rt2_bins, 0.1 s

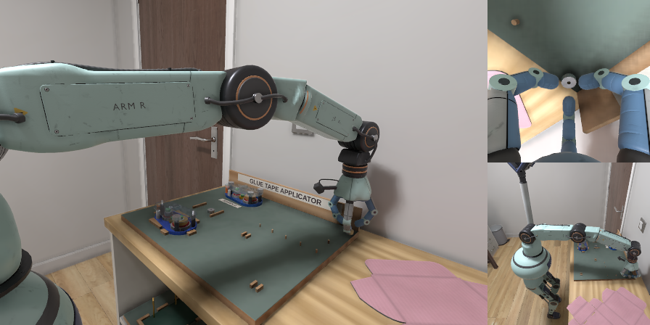R 691 -193 39, 8 -2 -100, 97 24 7, 29, tips 0 -23 133, 20 11 133, -19 12 132. Base. Camera 15 -418 357, 72 66 -23, 68 -73 4

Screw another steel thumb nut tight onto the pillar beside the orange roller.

0 128 128 123 128 128 128 202 128 128 128 128 128 128 128 128 128 128 128 128
